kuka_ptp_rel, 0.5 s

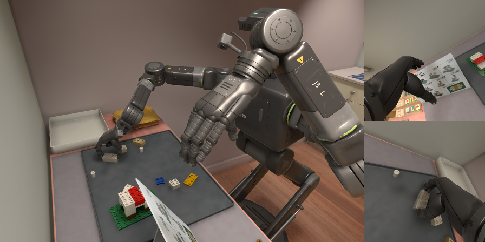R joints 98 48 -105 97 51 -77 97, 582 -300 27, 0 0 -100, 78 -63 0, 58, tips 15 11 124, 24 84 125, 6 84 125, -10 41 59, -21 40 53. L joints 111 42 -51 90 71 -111 38, 525 258 397, 0 0 -100, -100 0 0, 96, tips 15 12 123, 21 -106 124, 4 -106 125, -13 -107 122, -28 -104 102. Torso joints 205. Base. Camera 782 545 656, -48 -73 -48, -84 54 2

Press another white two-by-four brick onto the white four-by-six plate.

R: PTP_REL {A1 3.57, A2 2.97, A3 2.05, A4 4.17, A5 2.94, A6 4.82, A7 -14.45}
R: GRIP(42.8)
R: SET_ring({ring_x 0.1, ring_y 0.1, ring_z -1.4})
R: SET_little({little_x -0.4, little_y 1.2, little_z -1.7})
